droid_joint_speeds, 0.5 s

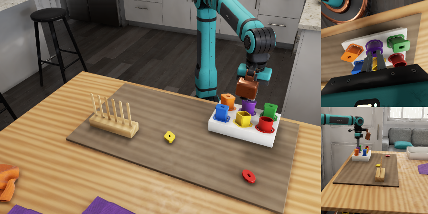R joints -50 -14 108 0 85 37, 356 348 1003, 0 0 -100, -22 98 0, 13. Camera 1287 686 1652, -62 -52 -59, -62 78 -4

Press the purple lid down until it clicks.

[0.00, 0.00, 0.07, 0.00, -0.07, 0.00, 0.88]
